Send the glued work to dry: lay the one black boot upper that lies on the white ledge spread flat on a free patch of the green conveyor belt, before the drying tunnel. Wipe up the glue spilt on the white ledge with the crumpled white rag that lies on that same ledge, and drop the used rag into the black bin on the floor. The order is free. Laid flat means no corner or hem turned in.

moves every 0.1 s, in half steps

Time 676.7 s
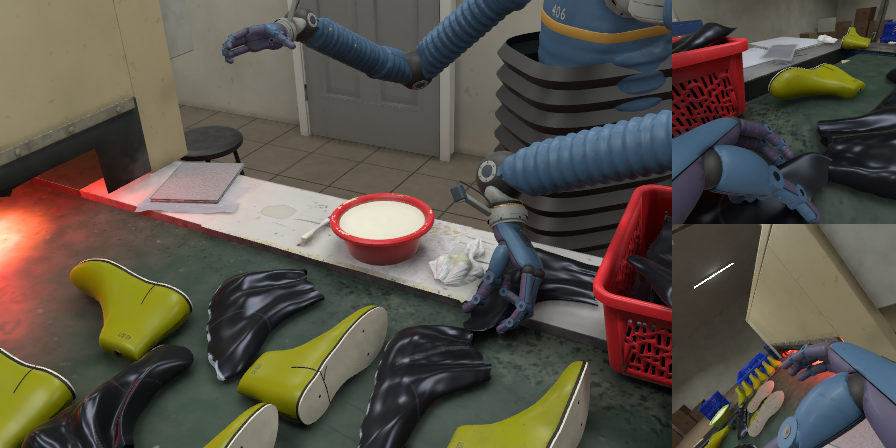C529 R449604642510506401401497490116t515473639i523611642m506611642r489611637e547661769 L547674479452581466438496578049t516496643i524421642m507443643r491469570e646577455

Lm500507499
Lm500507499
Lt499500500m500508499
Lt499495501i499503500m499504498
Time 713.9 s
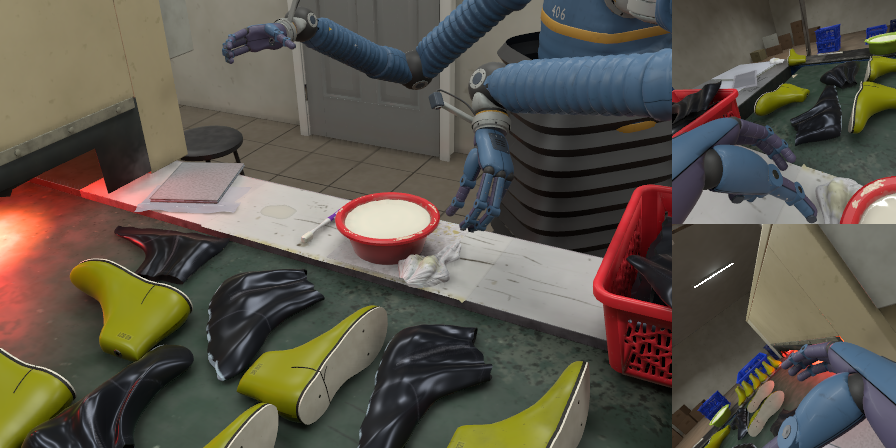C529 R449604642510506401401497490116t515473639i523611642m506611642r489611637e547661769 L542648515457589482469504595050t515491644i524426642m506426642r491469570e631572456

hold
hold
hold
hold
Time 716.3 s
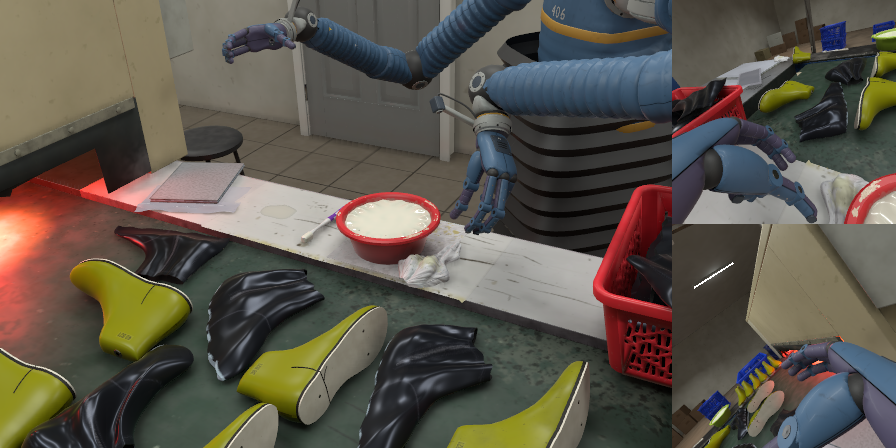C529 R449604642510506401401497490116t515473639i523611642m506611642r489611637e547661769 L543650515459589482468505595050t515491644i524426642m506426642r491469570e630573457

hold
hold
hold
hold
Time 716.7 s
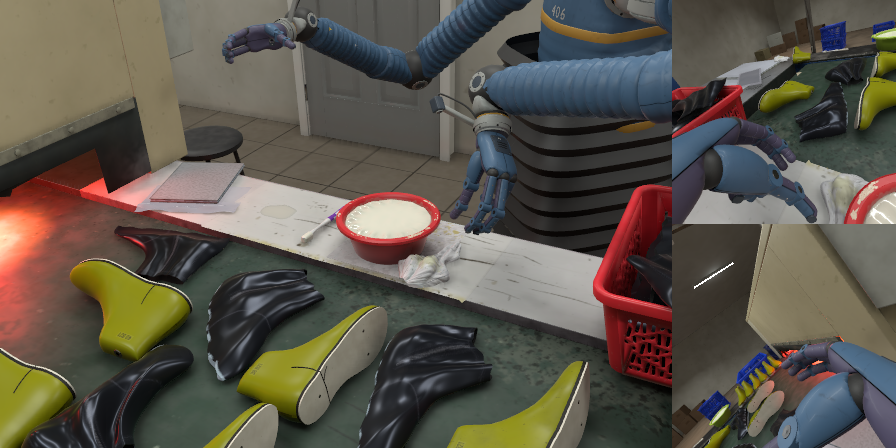C529 R449604642510506401401497490116t515473639i523611642m506611642r489611637e547661769 L543650515459589482468505595050t515491644i524426642m506426642r491469570e630573457

hold
hold
hold
hold
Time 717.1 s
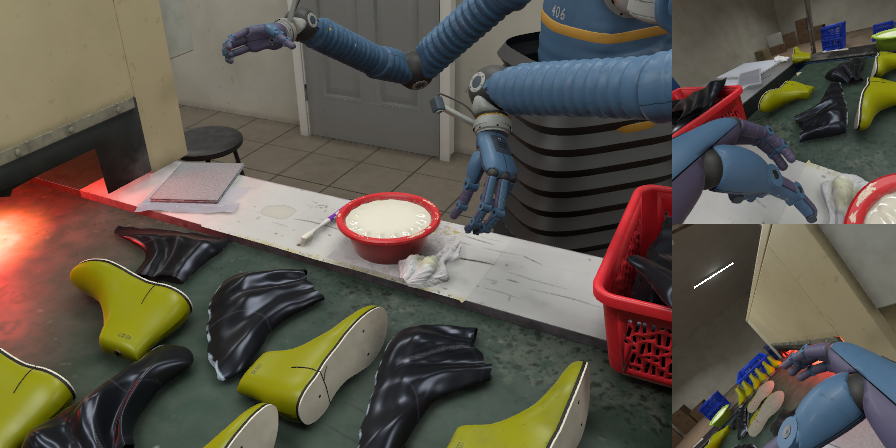C529 R449604642510506401401497490116t515473639i523611642m506611642r489611637e547661769 L543650515459589482468505595050t515491644i524426642m506426642r491469570e630573457

hold
hold
hold
hold
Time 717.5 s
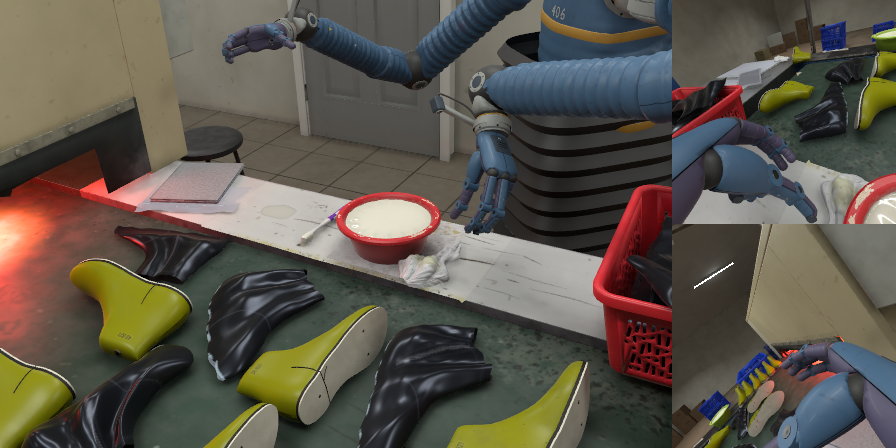C529 R449604642510506401401497490116t515473639i523611642m506611642r489611637e547661769 L543650515459589482468505595050t515491644i524426642m506426642r491469570e630573457

hold
hold
hold
hold
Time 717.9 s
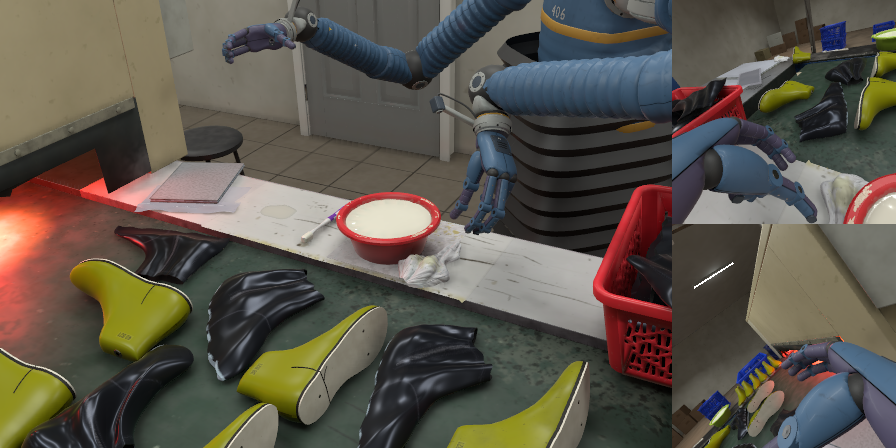C529 R449604642510506401401497490116t515473639i523611642m506611642r489611637e547661769 L543650515459589482468505595050t515491644i524426642m506426642r491469570e630573457

hold
hold
hold
hold
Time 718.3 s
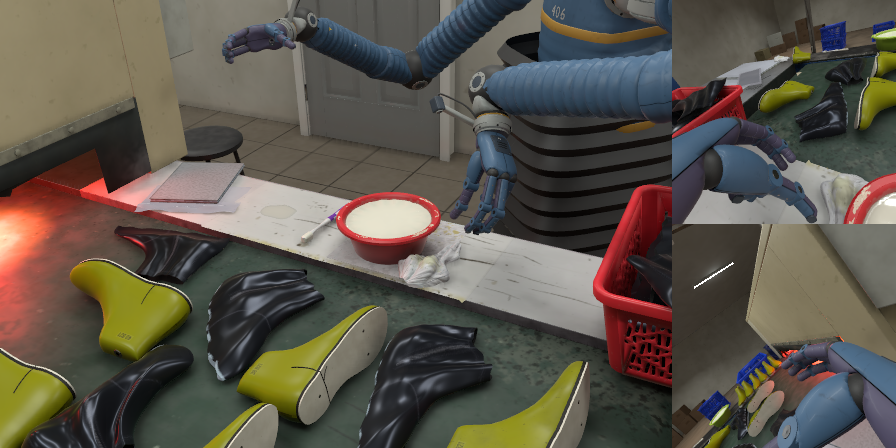C529 R449604642510506401401497490116t515473639i523611642m506611642r489611637e547661769 L543650515459589482468505595050t515491644i524426642m506426642r491469570e630573457

hold
hold
hold
hold
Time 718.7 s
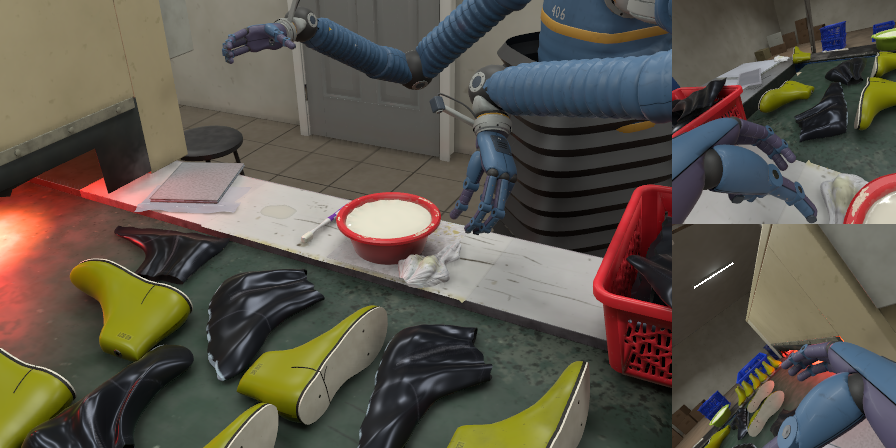C529 R449604642510506401401497490116t515473639i523611642m506611642r489611637e547661769 L543650515459589482468505595050t515491644i524426642m506426642r491469570e630573457

hold
L503512519500502500500t500503500i500497500m500497500
L506530537500504500500e450506510
L506544550500506500500e433508514
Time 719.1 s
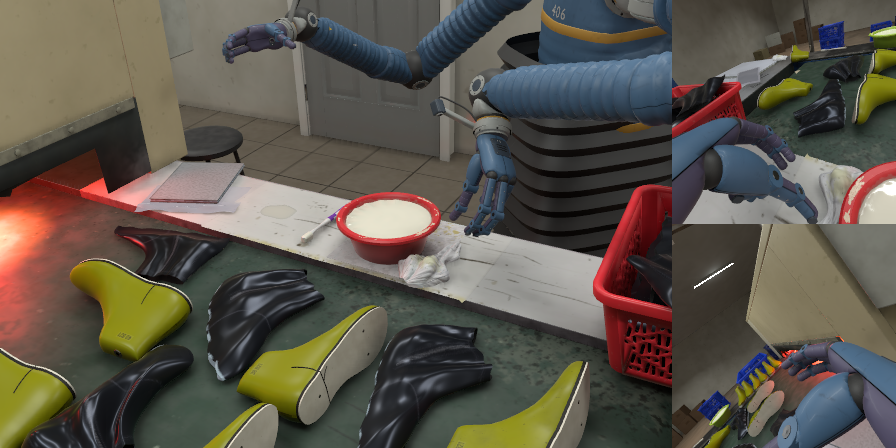C529 R449604642510506401401497490116t515473639i523611642m506611642r489611637e547661769 L543653519459589482469505595055t515494644i524424642m506424642r491469570e626573457

L506546552500506500500e431514515
L503544545500504500500
L499538534500502500500
L492534523
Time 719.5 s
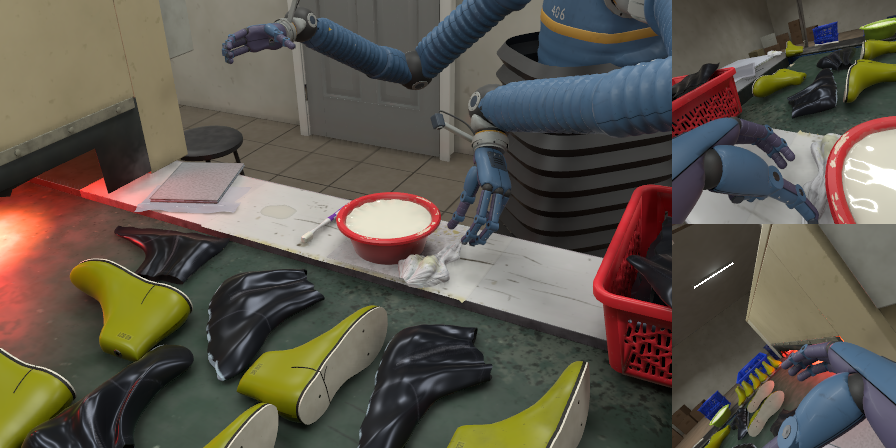C529 R449604642510506401401497490116t515473639i523611642m506611642r489611637e547661769 L544663528458589483472505596056t515494644i524423642m506423642r491469570e613577460

L487534516
L486532514
L486528512
L493516509
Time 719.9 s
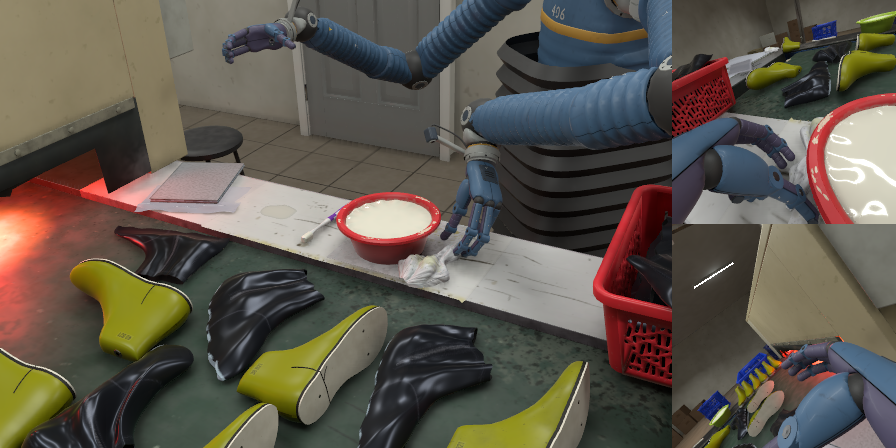C529 R449604642510506401401497490116t515473639i523611642m506611642r489611637e547661769 L540671531458589483472505596056t515494644i524423642m506423642r491469570e605580462

hold
hold
Lt500499500i500502500m500502500
Lt500496500i500505500m500505500
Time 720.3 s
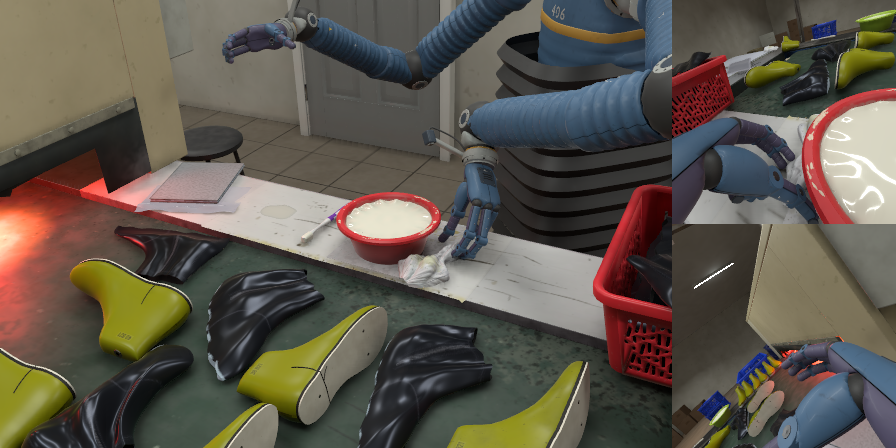C529 R449604642510506401401497490116t515473639i523611642m506611642r489611637e547661769 L540671531458589483472505596056t515494644i524423642m506423642r491469570e605581463

Li500505500
Lt500496500i500505500m500505500
Lt499495500i500505500m500505500
Lt499495500i500505500m500505500
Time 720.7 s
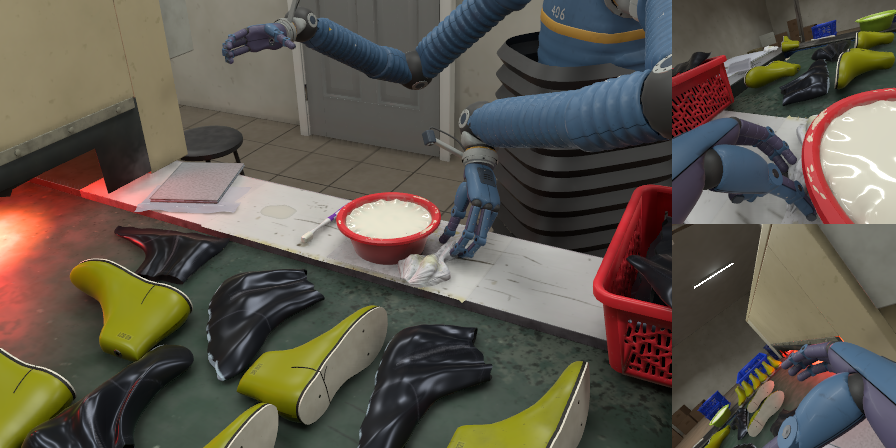C529 R449604642510506401401497490116t515473639i523611642m506611642r489611637e547661769 L540671531458589483472505596044t515489644i524430642m506430642r491469570e605581463

Lt499495500i500505500m500505500
Lt500495500i500505500m500505500
Lt500495500i500506500m500505500
Lt500495500i500506500m500505500
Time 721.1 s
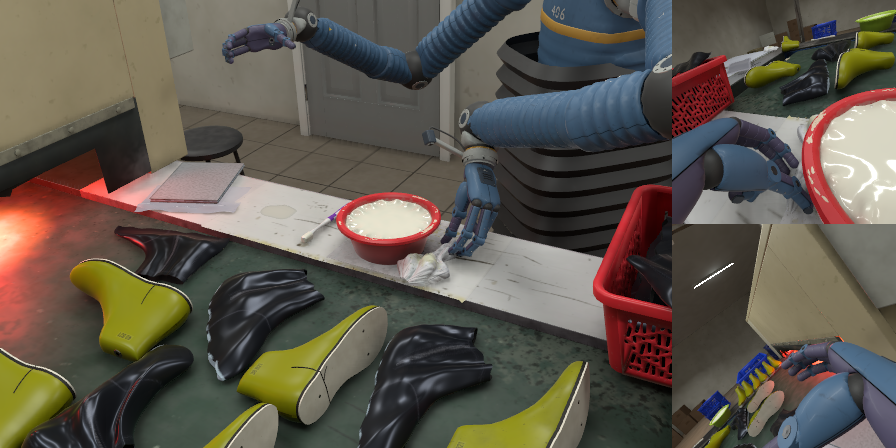C529 R449604642510506401401497490116t515473639i523611642m506611642r489611637e547661769 L540671531458589483472505596031t515483644i524436643m506436642r491469570e605581463

Lt500495500i500506500m500505500
Lt500495500i500506500m500505500
Lt500495500i500506500m500505500
Lt500495500i500506500m500505500
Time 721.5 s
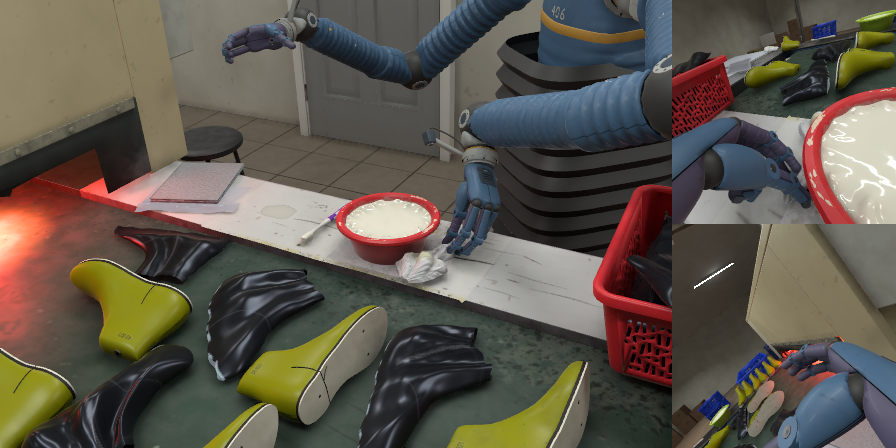C529 R449604642510506401401497490116t515473639i523611642m506611642r489611637e547661769 L540671531458589483472505596019t515477644i524443643m506443642r491469570e605581463

Lt500495500i500506499m500505500
Lt500495500i500507499m500505500
Lt500495499i500506499m500505500
Li500506500m500505500
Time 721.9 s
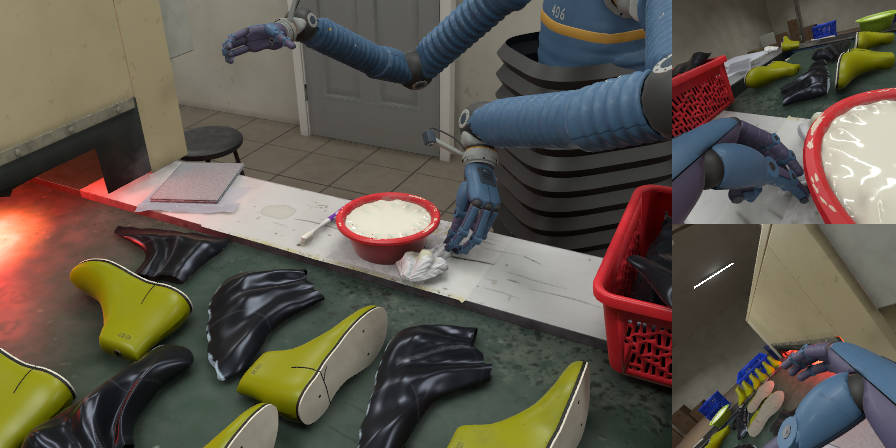C529 R449604642510506401401497490116t515473639i523611642m506611642r489611637e547661769 L540671531458589483472505596008t515472644i524450642m506448642r491469570e605581463

Lt500495500i499505500m500505500
Lt500495500i499506500m500505500
Li499507499m500505500
Lm500506500
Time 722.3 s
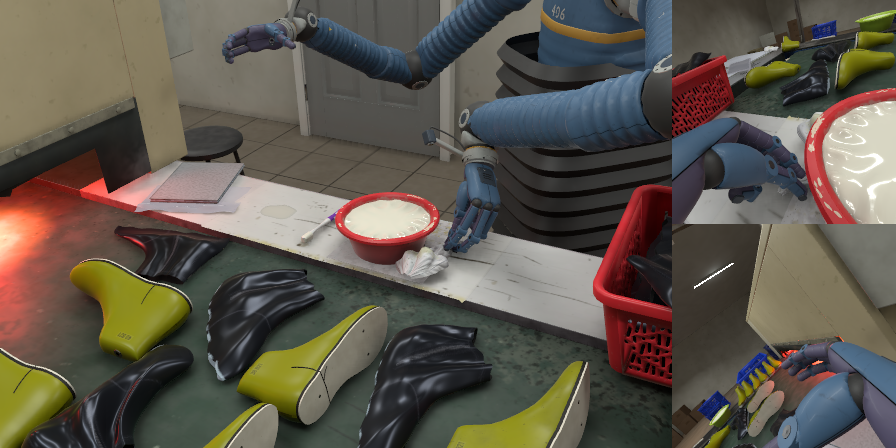C529 R449604642510506401401497490116t515473639i523611642m506611642r489611637e547661769 L540671531458589483472505596001t515470644i525454643m507453643r491469570e605581463

Lt500499500i499504499m500503500
Lt500494500i498505498m499503498r500500499
Lt501488499i497507496m499505496r500500496
Lt501483499i497508496m499506496
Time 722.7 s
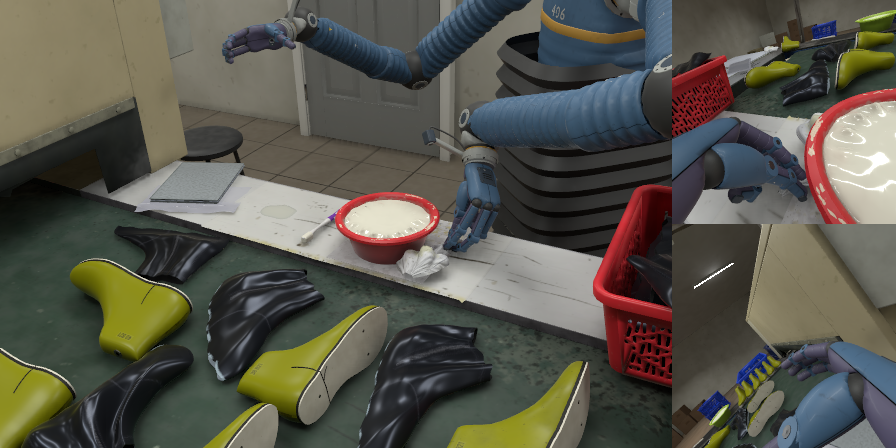C529 R449604642510506401401497490116t515473639i523611642m506611642r489611637e547661769 L540671531458589483472505596000t514470644i524456643m506455642r491469569e605581463

Lr500500496
Lr500499496
hold
Lr500499497
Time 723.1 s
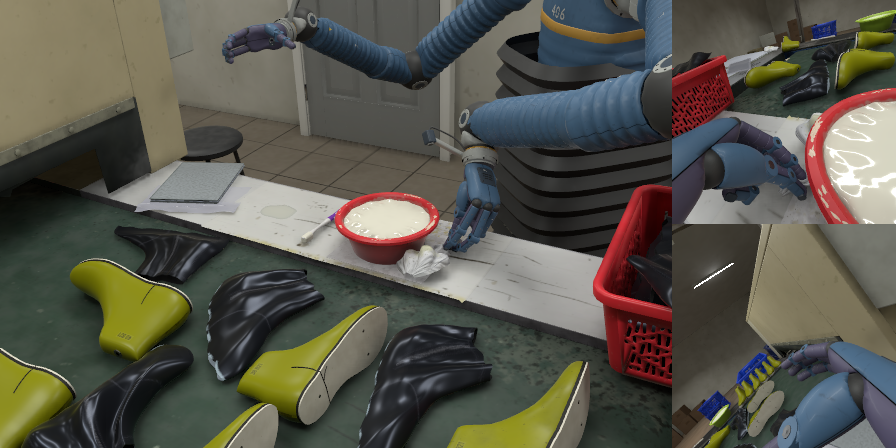C529 R449604642510506401401497490116t515473639i523611642m506611642r489611637e547661769 L540671531458589483472505596000t514469644i524456643m506455642r491468564e605581463

Lr500499497
Lr500499497
Lr500499497
Lr500499497
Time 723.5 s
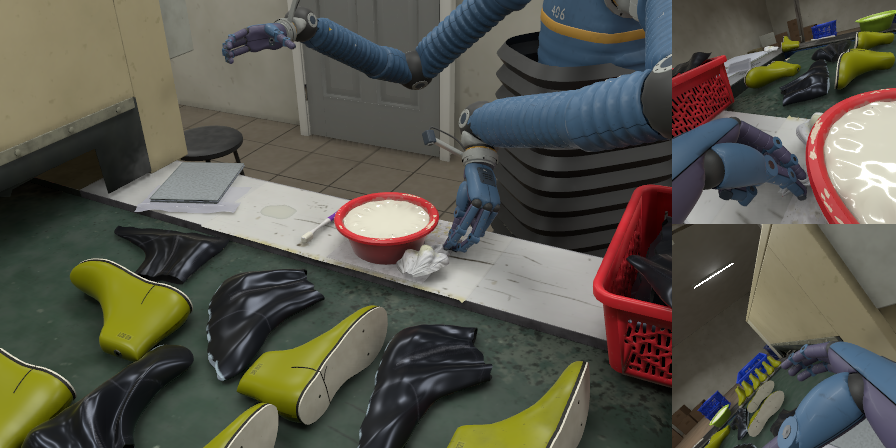C529 R449604642510506401401497490116t515473639i523611642m506611642r489611637e547661769 L540671531458589483472505596000t514469644i524456643m506455642r491466560e605581463

Lr500498498
L509494497
L522486489
L531478481t501487499i497508496m500505497
